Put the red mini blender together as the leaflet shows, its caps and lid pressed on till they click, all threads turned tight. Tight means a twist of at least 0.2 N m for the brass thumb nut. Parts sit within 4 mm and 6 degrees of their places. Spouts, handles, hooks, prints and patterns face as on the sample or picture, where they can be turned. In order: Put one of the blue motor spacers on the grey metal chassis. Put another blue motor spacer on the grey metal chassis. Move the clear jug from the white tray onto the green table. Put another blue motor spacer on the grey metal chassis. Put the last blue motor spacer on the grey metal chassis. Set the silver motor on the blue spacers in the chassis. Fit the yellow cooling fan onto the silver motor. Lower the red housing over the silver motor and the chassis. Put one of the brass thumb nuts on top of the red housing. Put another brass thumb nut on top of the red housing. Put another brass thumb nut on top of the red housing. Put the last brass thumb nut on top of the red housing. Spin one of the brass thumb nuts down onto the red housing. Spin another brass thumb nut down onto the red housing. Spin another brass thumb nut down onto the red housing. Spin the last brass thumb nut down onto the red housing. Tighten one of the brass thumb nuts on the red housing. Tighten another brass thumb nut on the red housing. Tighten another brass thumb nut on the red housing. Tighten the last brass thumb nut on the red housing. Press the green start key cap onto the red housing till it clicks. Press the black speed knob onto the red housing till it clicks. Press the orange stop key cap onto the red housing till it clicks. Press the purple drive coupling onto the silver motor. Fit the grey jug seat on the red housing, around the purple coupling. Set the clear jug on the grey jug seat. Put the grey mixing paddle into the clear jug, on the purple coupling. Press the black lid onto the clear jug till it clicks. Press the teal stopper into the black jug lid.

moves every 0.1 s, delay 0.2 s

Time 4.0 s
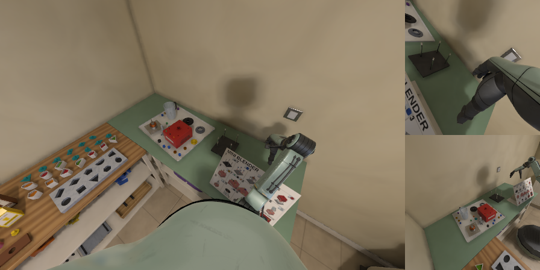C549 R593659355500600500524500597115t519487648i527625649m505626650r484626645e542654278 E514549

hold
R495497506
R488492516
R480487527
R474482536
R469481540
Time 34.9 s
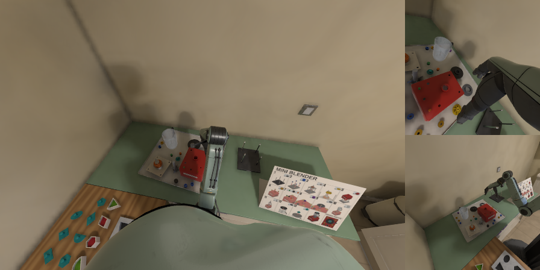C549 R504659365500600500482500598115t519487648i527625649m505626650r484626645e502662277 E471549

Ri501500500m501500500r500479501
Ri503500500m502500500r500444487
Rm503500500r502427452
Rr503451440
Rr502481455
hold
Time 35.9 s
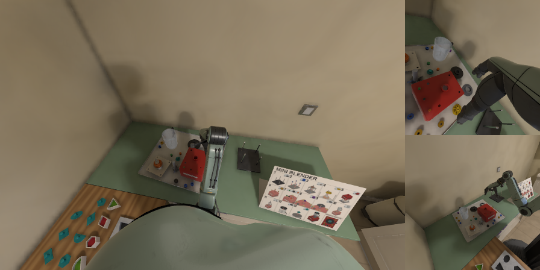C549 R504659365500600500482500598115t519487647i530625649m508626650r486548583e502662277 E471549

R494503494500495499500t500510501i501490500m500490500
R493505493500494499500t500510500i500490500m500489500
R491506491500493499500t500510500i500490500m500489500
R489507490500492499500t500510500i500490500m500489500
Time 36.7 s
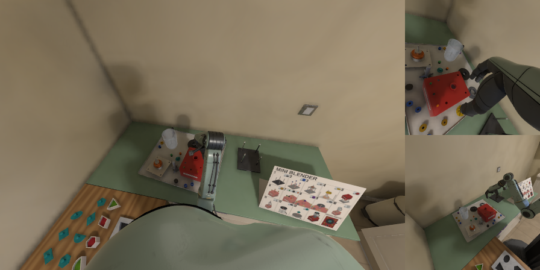C549 R498663359502600501467500594075t520508649i531601650m508604650r486549580e500664271 E471549

R489507489500492499500t500510500i500489500m500489500
R489507489500491499500t500509500i500489500m500489500
R489507489500491500500t500509500i500495500m500489500
R489507489500492500500t500510500i500496500m500495500
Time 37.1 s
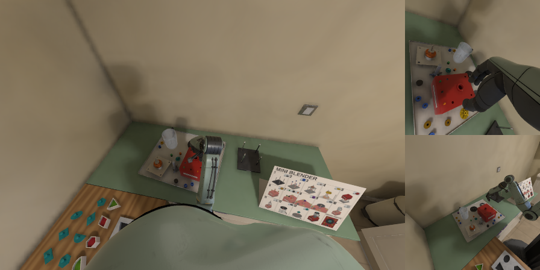C549 R493666355504600502455500589048t520521649i531586650m508590650r486549580e499666266 E471549

R488508489501491499500t500504500m500496500
R488508489501491499500t500504500
R489507489500492500500t500504499i500497499m500496499
R489507489500492500500t500501500i500499500m500499500
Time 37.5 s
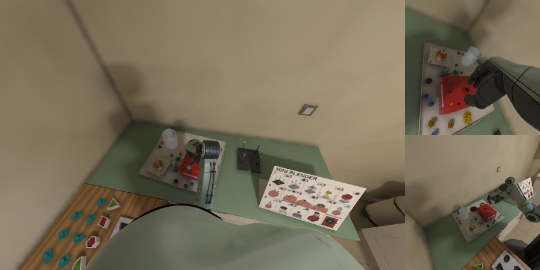C549 R488669350505600503443500582029t520532649i531579650m508580650r486549580e498667261 E471549

R489507489501491499500t500501500m500501500
R489507489501491499500i500501500
R489507489500491500500m500501500
R489507489500491500500
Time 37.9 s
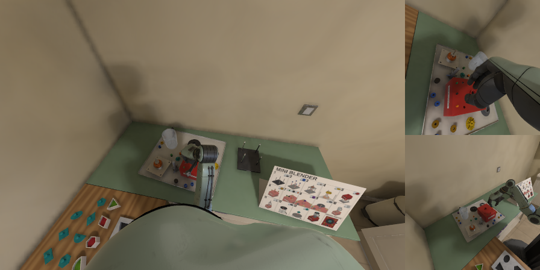C549 R484672345505600505433500574025t520533649i531578650m508578650r486549580e496668256 E471549

R489507489501492500500
R489507489501492499500
R489507489500491499500
R489507489500491500500
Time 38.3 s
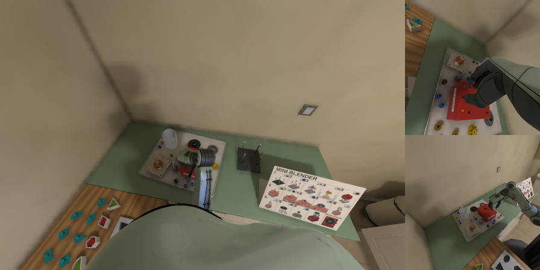C549 R479675340505600507423500564026t520534649i531578650m508579650r486549580e496668251 E471549

R491506491501493500500
R493506492501494500500
R494504493500495500500
R495503496500497500500
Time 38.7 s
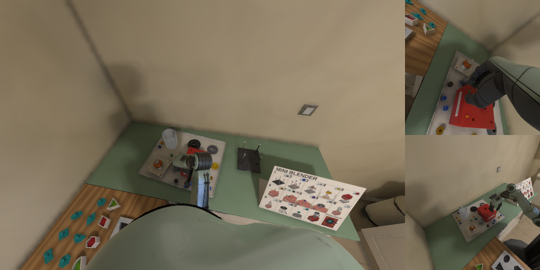C549 R474678336505599509416500554026t520534649i531578650m508579650r486549580e495669247 E471549

hold
hold
hold
R500501499
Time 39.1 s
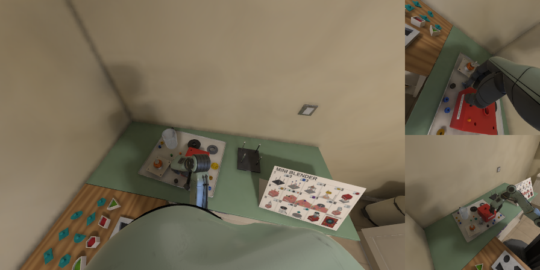C549 R472680334505599509413500550026t520534649i531578650m508579650r486549580e495669245 E471549

R500505499e500505500
R500511500e500512501
R500517500e500518502
R500522500e500521500
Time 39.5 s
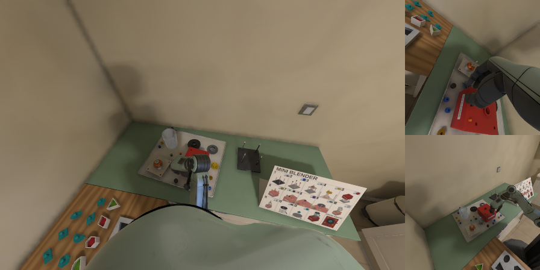C549 R472680334505599509413500550026t520534649i531578650m508579650r486549580e495668245 E471549

R500527500e500522497
R500526500e500521498
R500522500e500521500
R500519500e500521501
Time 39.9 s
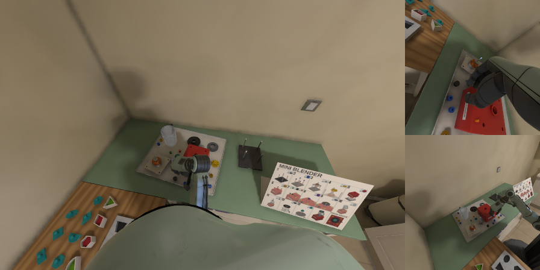C549 R472682333505599509413500550026t520534649i531578650m508579650r486549580e495667244 E471549

R500519500e500521501
R500522500e500521500
R500522500e500521500
R500521500e500521500
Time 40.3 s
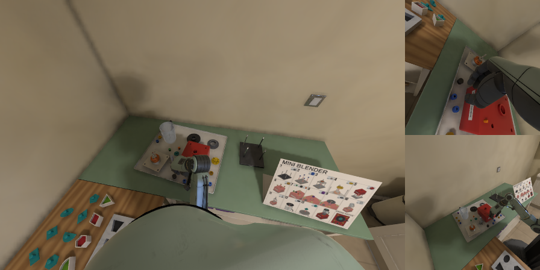C549 R472681334505599509413500550026t520534649i531578650m508579650r486549580e495667244 E471549

R500520500e500521501
R500521500e500521501
R500521500e500521501
R500519500e500521501
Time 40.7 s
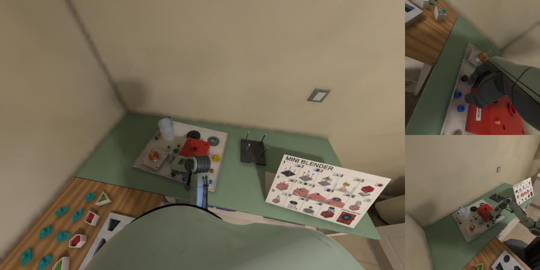C549 R472682334505599509413500550026t520534649i531578650m508579650r486549580e495667244 E471549

R500515499e500520504
R500509500e500515504
hold
hold
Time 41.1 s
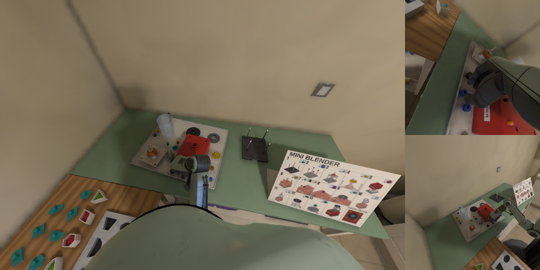C549 R472680333505599509413500550026t520534649i531578650m508579650r486549580e495668245 E471549

hold
R500501499
hold
R500503500
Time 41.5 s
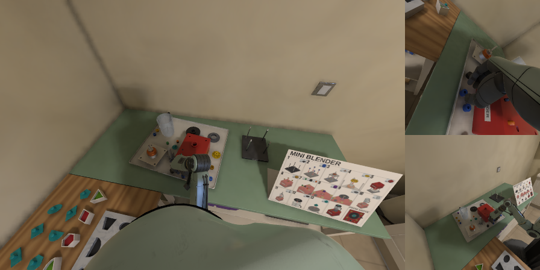C549 R472680334505599509413500550026t520534649i531578650m508579650r486549580e495669246 E471549

R500509500500499500500
R500515500
R500515500
R500513500
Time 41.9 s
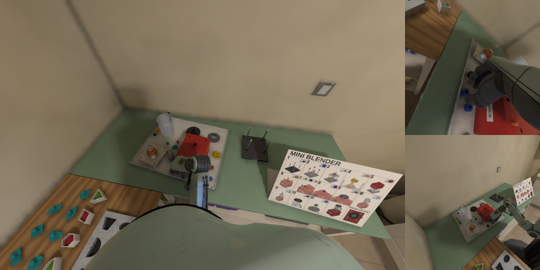C549 R472682334505599509413500549026t520534649i531578650m508579650r486549580e495669244 E471549

R500511500
R500509500
R500505499
hold
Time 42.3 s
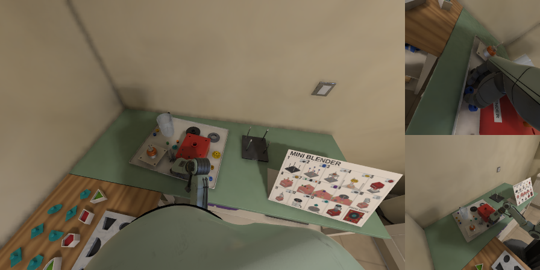C549 R472688334505599509413500549026t520534649i531578650m508579650r486549580e495669241 E471549

hold
Rt500501500
Rt500504500i500497500m500496500
Rt500505500i500494500m500492500
Rt500505500i500491500m500495500
Rt499504500i500496500m500495500
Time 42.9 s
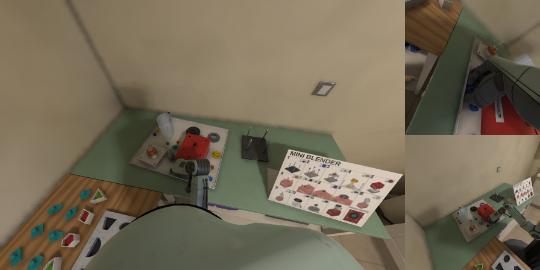C549 R472688333505599509413500549024t520535649i531578650m508578650r486549580e495669240 E471549

Rt499499500i500496500m500500499
Rt500504499i500499500m500497499
R500501500t501510497i499497499m500495498r500500497
Rt502514496i499496498m500493498
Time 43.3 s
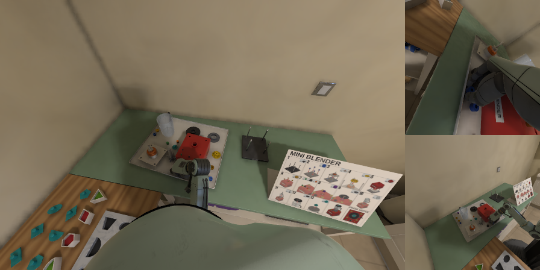C549 R472688333505599509413500549016t519538649i531572650m508573650r486549580e495669241 E471549

Rr500500496
Ri499494498m499492497r500500497
R500497500t500512497r500500497
R500491500r500500497
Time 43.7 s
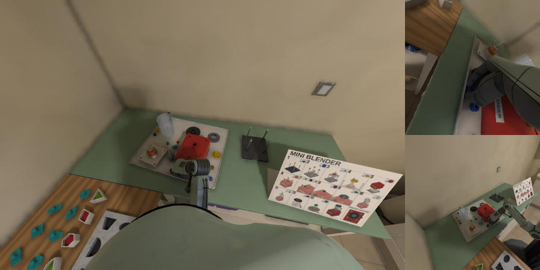C549 R472688333505599509413500549013t520540648i531572650m509573650r486549576e495669241 E471549

R500484500t500509497i499496499m500494498r500501497
R500481500i500497499m500495498r500501497
R500486500t500509498r500501497
Rr500501497
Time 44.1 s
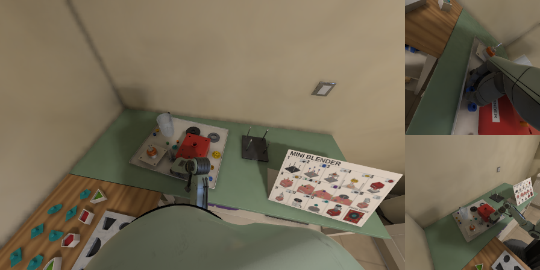C549 R472685333505599509413500549013t520540649i531571650m508572650r486549572e495669242 E471549

Ri499497499r500501497
hold
R500499500
R500491501
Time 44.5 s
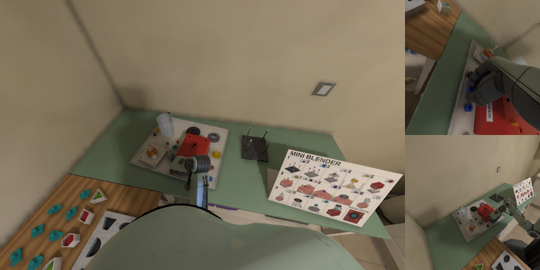C549 R472681333505599509413500549013t520540649i531571649m508572650r486551568e495669244 E471549

R500479501
R505466504500501501500
R512457509500503502500
R521459517501506503500t500510497i499496499m500494498r500501500
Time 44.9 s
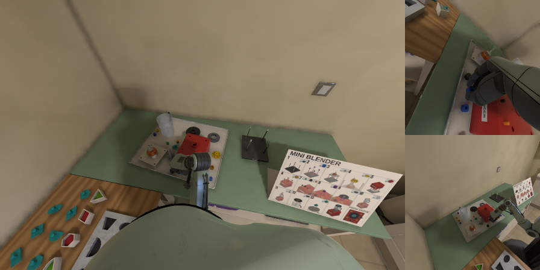C549 R472675334505599510413499549013t520540649i531571649m508572650r486551567e495669248 E471549

R530467524502509504500t500512496m500493497
R537476529503510505500t500513496i499495499
R540482531504511505500t500511497
R540484531505512504500t500510497i499496499
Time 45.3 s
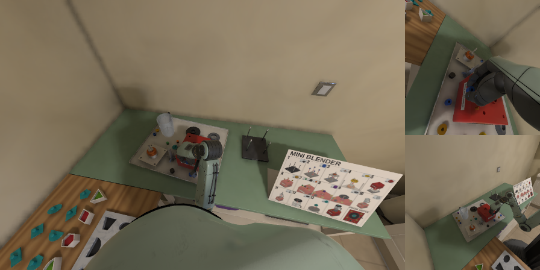C549 R483658342500599512419493558013t520540649i530571650m508572650r486552567e498666263 E471549

R540484530505512504500
R541484530505512504500t500511496
R541485529504512503500t500512496i500495498
R541484527504512502500
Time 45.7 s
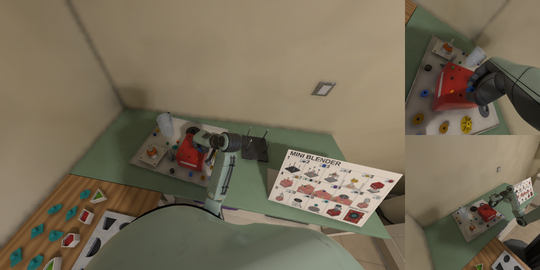C549 R500651356495598519431483570013t520540649i530571650m508572650r486552567e506663273 E471549

R542483526504512502500
R543483524503513501500i499496499
R544483522503513500500
R544482521502514500500
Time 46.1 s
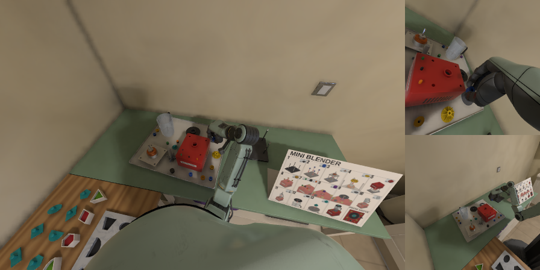C549 R519644368495597525446477581013t520540648i531570649m508572650r486552567e515659280 E471549

R545482520501514500500
R545482519501513499500
R545481519501514499500
R545481519500514499500
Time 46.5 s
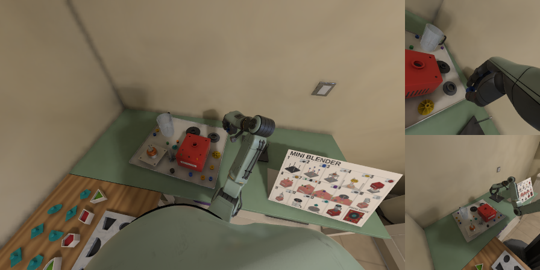C549 R539636377499596527463475589013t520540648i531571650m508572650r486552567e524653288 E471549

R545481518499514498500
R545481518499514498500
R545480518498515499500
R545479517496515499500
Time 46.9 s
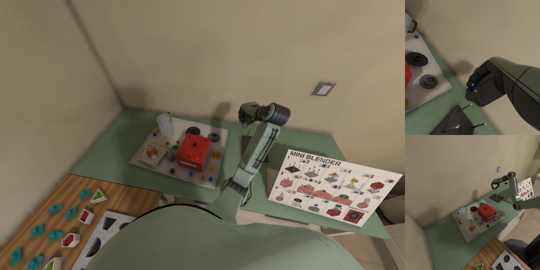C549 R559627386505597525482476595013t520540648i531571650m508572650r486552567e533644296 E471549

R545479517495515499500
R545479516494516499500
R544478515493516499500
R544481515492516499500
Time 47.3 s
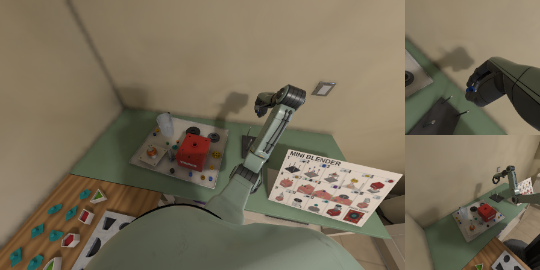C549 R580619393510598517504483598013t520540648i531571650m508572650r486552567e542632305 E471549

R544487514491516500500
R537501512493514501500
R527518509495510500500
R516532505497506499500
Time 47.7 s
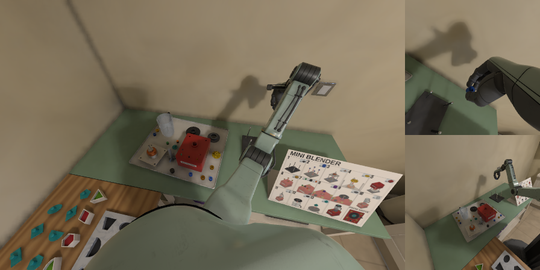C549 R599612398511599501527496596013t520540648i531571650m508572650r486552567e550613314 E471549

R506538503499503499500
R501540501t501511497
R499540500t500508498i499498499m499494497
R499540500
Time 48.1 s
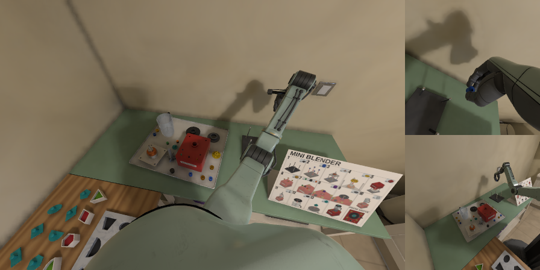C549 R606625400510599496535500594013t520540648i531571650m508572650r486552567e550612314 E471549

R499540500
R499536500i500497499m500495498
R500530499500500500500
R500519499
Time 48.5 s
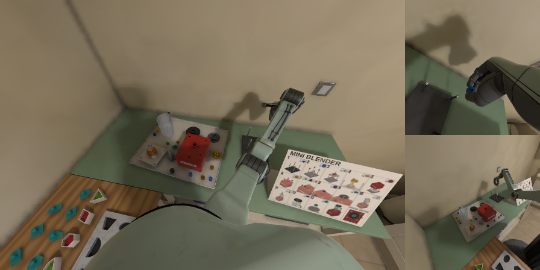C549 R606643400510599496535500594013t520539648i530571650m508572649r486552567e547621310 E471549

hold
hold
hold
R498505499
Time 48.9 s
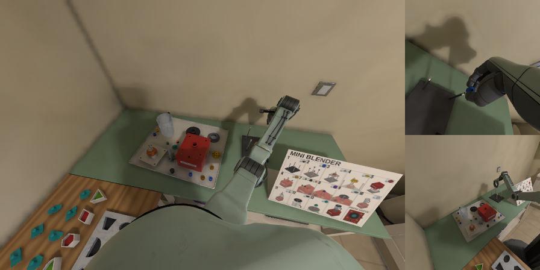C549 R606650400510599496535500594013t520539648i531571649m508572650r486552567e546625308 E471549

R497510498501500500500
R498511498
R500509499
R500509500
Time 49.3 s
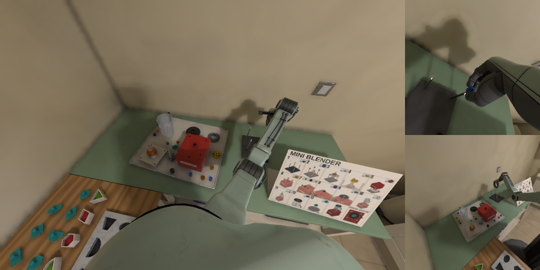C549 R605652399510599497535499594013t520539648i531571649m508572650r486552567e545626307 E471549

R500507500
hold
R499500500
hold
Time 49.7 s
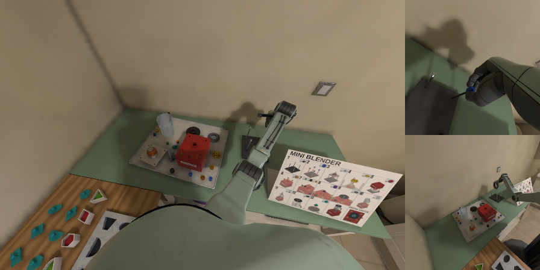C549 R605656399510599497535499594013t520539648i531571649m508572650r486552567e544628306 E471549

hold
R500504500
R500508500
R499510500
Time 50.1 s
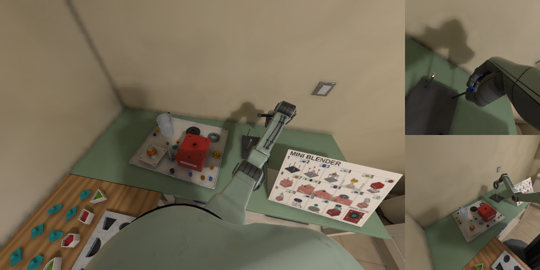C549 R605656399510599497535499594013t520539648i531571649m508572650r486552567e544628306 E471549

R499511500
R499517500
R499523500
R499526500
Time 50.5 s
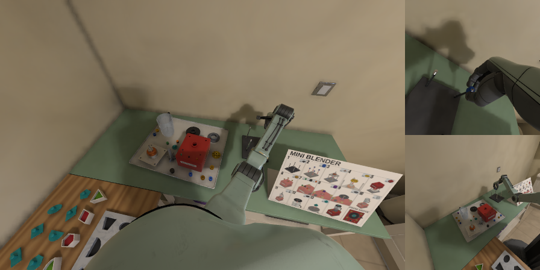C549 R605662399510599497535499594013t520539648i531571649m508572650r486552567e543630306 E471549

R499526500t501510497i499496499m500493497
R499526500t501512497
R499526500
R500525500
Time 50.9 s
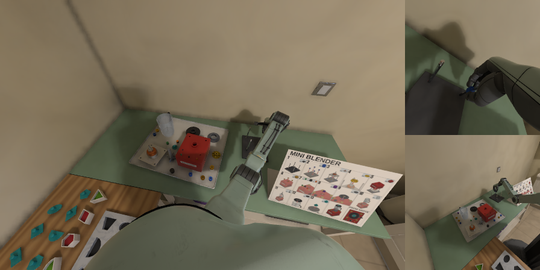C549 R605672399510599497535499594013t520540648i531570649m508572650r486552567e542632304 E471549

R500523500
R499516500
R499509500t500508498i499498499m500494498
R499505500
